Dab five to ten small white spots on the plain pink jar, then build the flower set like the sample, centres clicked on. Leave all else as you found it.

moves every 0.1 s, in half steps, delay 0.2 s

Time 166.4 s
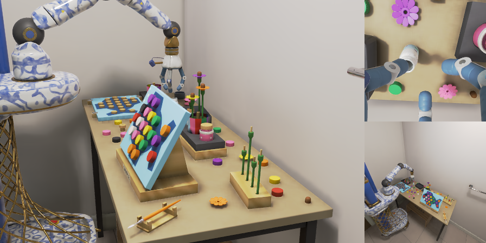C517 R493605711500600500515500599047t500469646i527515646m473516647e429499685

hold
R500500500
R500500500
R500502498
R500518498
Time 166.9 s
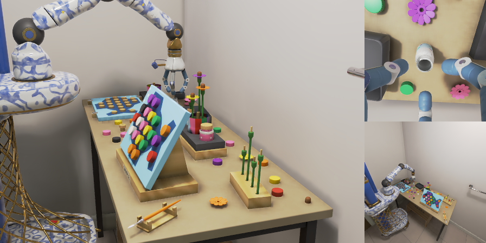C517 R494606708500600500515500599047t500469646i527515646m473516647e430500684

R502536498
R502544498
R500542498
R500538500
R500536500
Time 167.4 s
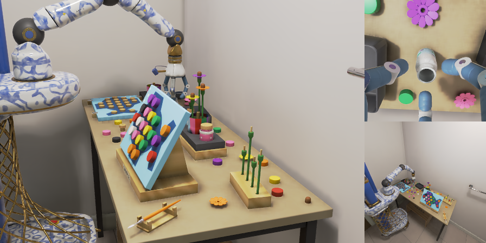C517 R495615707500600500515500599047t500469646i527515646m473516647e432505684

R500522500
hold
hold
Rt500503500i498499500m503498500
Rt500505500i496498500m505497500
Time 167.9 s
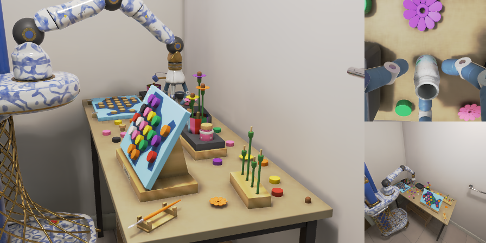C517 R495620707500600500515500599047t500469646i527515646m473516647e434508684

hold
Rt500505500i496498500m505497500
Rt500505500i496498500m505497500
Rt500505500i496498500m505497500
Rt500505500i496498500m505497500
